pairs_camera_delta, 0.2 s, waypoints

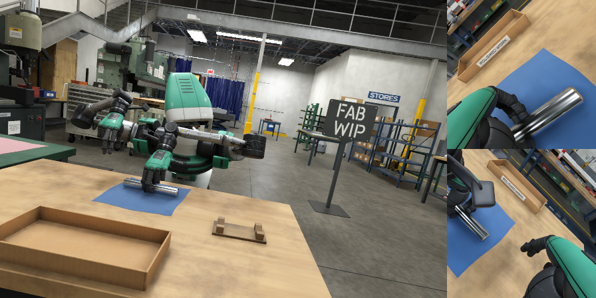R -426 -4 960, -16 97 15, 8 17 -98, 96, tips 15 -12 123, 24 105 124, 6 106 125, -10 40 68, -22 39 62. L -258 136 886, -15 97 21, 15 -19 97, 27, tips 16 -25 124, 24 -67 125, 7 -67 125, -10 -43 56, -22 -41 51. Base. Camera 1202, 16 -97 -18

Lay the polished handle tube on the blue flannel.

R: position x=+0 y=+0 z=+0 thumb thumb_x=+0 thumb_y=+5 thumb_z=+1 index index_x=+0 index_y=-8 index_z=+1 middle middle_x=+0 middle_y=-6 middle_z=+0 ring ring_x=+0 ring_y=+1 ring_z=-1 little little_x=+1 little_y=+0 little_z=-2 | L: position x=+0 y=+0 z=+0 grip=-15 thumb thumb_x=+0 thumb_y=-11 thumb_z=-2 index index_x=-1 index_y=+5 index_z=-1 middle middle_x=-1 middle_y=+5 middle_z=-1 ring ring_x=+0 ring_y=+0 ring_z=+0 little little_x=+0 little_y=+0 little_z=+0 | base forward=+0 left=+0 turn_left=+0.0
